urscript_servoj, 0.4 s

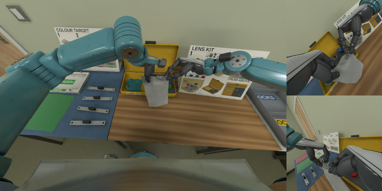R joints 85 65 -87 115 129 -28 19, 443 -108 265, -33 80 -49, 93 38 -1, 0, tips 14 39 125, 21 52 126, 4 53 125. L joints 87 17 -72 111 58 -92 71, 447 -27 243, -13 -7 -99, -94 32 10, 0, tips 16 -41 123, 21 -54 124, 4 -55 124. Torso joints 311. Base. Head 0 55. Camera 139 0 555, 57 0 -82, 0 -100 0
servoj([1.4771, 1.1401, -1.5140, 2.0005, 2.2483, -0.4893, 0.3298]) # right
rq_move(255) # right
set_thumb([0.014, 0.039, 0.125]) # right
set_index([0.021, 0.052, 0.126]) # right
set_middle([0.004, 0.053, 0.125]) # right
servoj([1.5149, 0.2944, -1.2624, 1.9336, 1.0041, -1.5974, 1.2331]) # left
rq_move(255) # left
set_thumb([0.016, -0.041, 0.123]) # left
set_index([0.021, -0.054, 0.124]) # left
set_middle([0.004, -0.055, 0.124]) # left
set_torso([0.311])
set_base([0.000, 0.000, 0.0000])
set_head([-0.0012, 0.9596])

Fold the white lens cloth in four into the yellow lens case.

servoj([1.5297, 0.8943, -1.5314, 1.7937, 2.1969, -0.4272, 0.4606]) # right
set_thumb([0.016, 0.050, 0.122]) # right
set_index([0.020, 0.044, 0.123]) # right
set_middle([0.004, 0.050, 0.124]) # right
servoj([1.5952, 0.3816, -1.2402, 1.8307, 0.9936, -1.6170, 1.0815]) # left
set_thumb([0.016, -0.043, 0.122]) # left
set_index([0.021, -0.052, 0.123]) # left
set_middle([0.004, -0.056, 0.124]) # left
set_base([0.000, 0.000, 0.0001])
set_head([0.0005, 0.9596])
